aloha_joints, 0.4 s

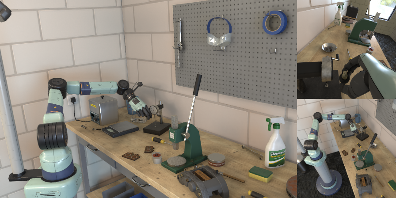R joints 79 -68 101 81 22 63 108, 442 432 113, 40 14 -91, 46 -89 7, 23, tips 15 25 124, 24 65 126, 6 63 125, -10 42 57, -22 41 52. Camera 504 -1213 668, -3 96 -26, 100 1 -7
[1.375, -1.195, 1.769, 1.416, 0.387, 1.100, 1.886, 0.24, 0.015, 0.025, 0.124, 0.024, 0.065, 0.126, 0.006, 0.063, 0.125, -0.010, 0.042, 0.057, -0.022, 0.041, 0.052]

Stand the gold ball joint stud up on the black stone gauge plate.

[1.425, -1.255, 1.807, 1.382, 0.420, 1.074, 1.913, 0.09, 0.016, 0.034, 0.123, 0.023, 0.059, 0.124, 0.006, 0.060, 0.124, -0.010, 0.042, 0.056, -0.022, 0.042, 0.052]
